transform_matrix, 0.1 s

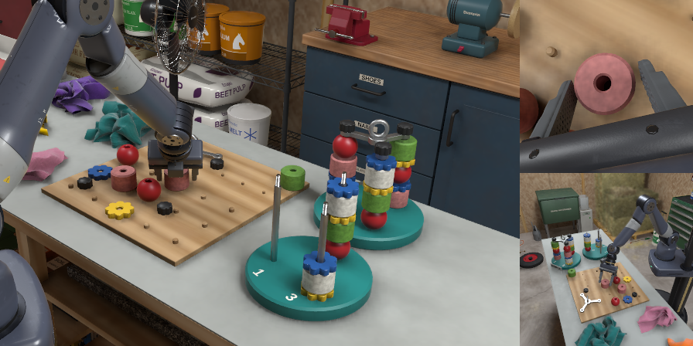R 526 318 41, 23 55 -80, 92 -39 0, 65. Base. Camera 49 -909 719, 43 78 -45, 88 -47 4
matrix: 0.308 0.923 0.232 0.526 0.739 -0.385 0.553 0.318 0.599 0.001 -0.801 0.041; gripper: 0.065
base: 0.000 0.000 0.000

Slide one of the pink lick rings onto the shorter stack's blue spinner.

matrix: 0.308 0.923 0.231 0.526 0.740 -0.385 0.552 0.318 0.598 0.001 -0.801 0.041; gripper: 0.029
